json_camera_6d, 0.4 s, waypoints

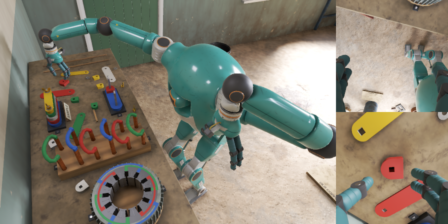R -616 -211 1306, -2 73 69, 95 23 -21, 60, tips 0 -39 145, 12 38 146, -12 38 147. L 160 110 717, -3 71 70, -56 -59 58, 126, tips 0 75 145, 12 -74 147, -12 -74 147. Base. Camera 846, 3 -71 -70
{"right": {"position": [-0.616, -0.211, 1.306], "rotation": [0.312, -0.646, 0.697, 0.950, 0.232, -0.211], "gripper": 0.060, "thumb": [0.000, -0.039, 0.145], "index": [0.012, 0.038, 0.146], "middle": [-0.012, 0.038, 0.147]}, "left": {"position": [0.160, 0.110, 0.717], "rotation": [-0.825, 0.376, -0.423, -0.565, -0.590, 0.577], "gripper": 0.126, "thumb": [0.000, 0.075, 0.145], "index": [0.012, -0.074, 0.147], "middle": [-0.012, -0.074, 0.147]}, "base": [0.000, 0.000, 0.000]}

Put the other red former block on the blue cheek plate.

{"right": {"position": [-0.615, -0.183, 1.338], "rotation": [0.303, -0.649, 0.698, 0.953, 0.228, -0.201], "gripper": 0.060, "thumb": [0.000, -0.039, 0.145], "index": [0.012, 0.038, 0.146], "middle": [-0.012, 0.038, 0.147]}, "left": {"position": [0.160, 0.110, 0.717], "rotation": [-0.825, 0.376, -0.422, -0.565, -0.590, 0.577], "gripper": 0.126, "thumb": [0.000, 0.075, 0.145], "index": [0.012, -0.074, 0.147], "middle": [-0.012, -0.074, 0.147]}, "base": [0.000, 0.000, 0.000]}
